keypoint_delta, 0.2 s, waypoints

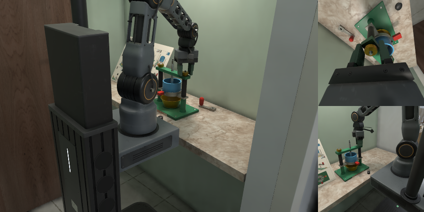R 127 379 1255, 0 100 1, -96 0 -28, 39. Base. Camera 591, 1 40 92, 100 -2 0

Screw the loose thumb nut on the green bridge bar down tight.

R499500500489500524514501477
